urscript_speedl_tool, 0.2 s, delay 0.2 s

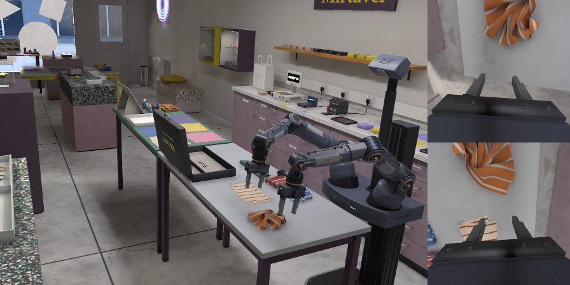R 226 800 1858, -12 99 -5, -92 -13 -38, 60. L 346 799 1591, -12 99 -5, 89 13 43, 60. Base. Camera 1774, 1 30 95, 100 -4 0

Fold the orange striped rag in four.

speedl(in_tool([0.000, 0.002, 0.001, -0.02, 0.00, -0.04]), a=5) # right
rq_move(116) # right
speedl(in_tool([0.000, 0.000, 0.000, 0.00, 0.00, 0.00]), a=5) # left
rq_move(115) # left
set_base([0.000, 0.000, 0.00])
